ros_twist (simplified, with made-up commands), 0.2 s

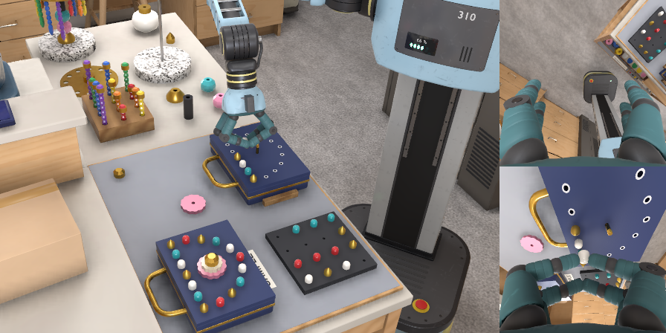R 458 -294 104, 26 23 -94, -68 74 0, 8, tips 19 -10 108, 19 14 108, -19 6 107, -19 -6 107. L 473 233 343, 0 0 -100, 0 -100 0, 112, tips 19 66 131, 19 -66 131, -19 -66 131, -19 66 131. Base. Camera 1408 128 920, -71 -31 -64, -42 90 3

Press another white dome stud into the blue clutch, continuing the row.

right_twist: {linear: {x: -0.037, y: -0.075, z: -0.083}, angular: {x: 0.03, y: -0.03, z: 0.15}}
right_gripper: {position: 0.000}
right_thumb: {thumb_x: 0.000, thumb_y: 0.000, thumb_z: 0.000}
right_index: {index_x: 0.000, index_y: 0.000, index_z: 0.000}
right_middle: {middle_x: 0.000, middle_y: 0.000, middle_z: 0.000}
right_ring: {ring_x: 0.000, ring_y: 0.000, ring_z: 0.000}
left_twist: {linear: {x: 0.000, y: 0.000, z: 0.000}, angular: {x: 0.00, y: 0.00, z: 0.00}}
left_gripper: {position: 0.112}
left_thumb: {thumb_x: 0.000, thumb_y: 0.000, thumb_z: 0.000}
left_index: {index_x: 0.000, index_y: 0.000, index_z: 0.000}
left_middle: {middle_x: 0.000, middle_y: 0.000, middle_z: 0.000}
left_ring: {ring_x: 0.000, ring_y: 0.000, ring_z: 0.000}
cmd_vel: {linear: {x: 0.000, y: 0.000}, angular: {z: 0.00}}
